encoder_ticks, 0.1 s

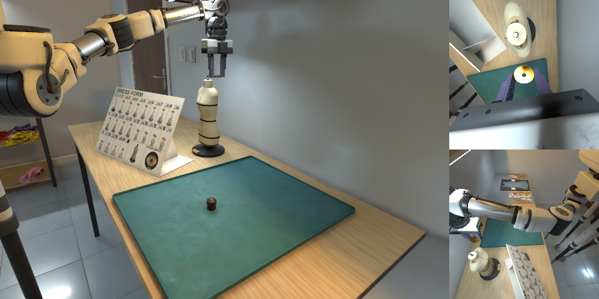R joints -51 108 85 57 -102 -104 82, 833 227 346, 0 0 -100, 100 -1 0, 39. Torso joints 684. Base. Camera 268 -626 447, 54 76 -37, 82 -57 2
1471,3274,3017,2694,883,868,2983,39,684,0,0,2048

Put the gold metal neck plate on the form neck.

1472,3275,3016,2696,883,868,2981,35,684,2,21,2048
